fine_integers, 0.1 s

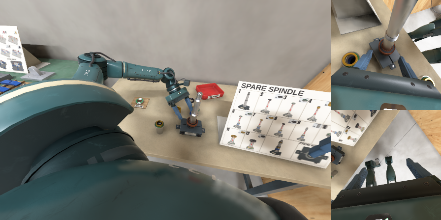R 387 -155 275, 0 0 -100, 0 -100 0, 110. L 424 258 91, -5 -72 -69, -100 7 0, 74. Base. Head 46 46. Camera 85 58 505, 48 50 -72, 72 -69 0
38730,-15465,27452,-31393,14,-18,11000,42387,25776,9052,16773,-18011,7174,7396,0,0,0,8039,8031

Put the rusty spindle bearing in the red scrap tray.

38731,-15465,27448,-31393,14,-16,11000,42296,24961,8802,16774,-18011,7175,7396,6,7,2,8032,8028
